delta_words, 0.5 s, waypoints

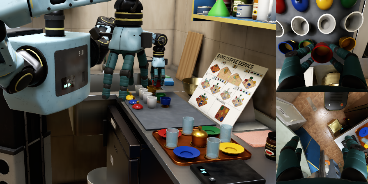R -19 191 732, 0 100 0, 37 0 93, 112, tips 19 -66 131, 19 66 131, -19 66 131, -19 -66 131. L 114 421 1740, 0 100 1, -18 -1 98, 35, tips 19 25 130, 19 -26 131, -19 -25 131, -19 25 131. Base. Camera 526, 1 27 96, 100 -3 0

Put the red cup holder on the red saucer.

R right 0 tipaway 0t500500500i500500500m500500500r500500500 L right 7 up 13 near 135 cw 13 close 15t500493498i500514496m500514496r500487497 B500499500
